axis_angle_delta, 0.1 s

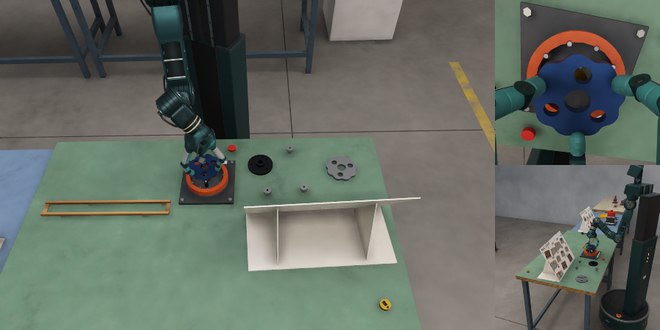R 300 243 901, 0 0 -100, 17 -98 0, 76, tips 0 -44 152, 41 24 153, -41 24 152. Base. Camera 898 802 1859, -53 -35 -77, -51 86 -4

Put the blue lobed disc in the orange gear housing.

position: 0.1 0.0 -0.7; rotation: 0.56 -0.80 -0.20 0.1; gripper: 6.1; thumb: 0.0 2.4 -0.6; index: -3.4 -2.0 -1.3; middle: 3.4 -2.0 -1.3
base: 0.0 0.0 0.0
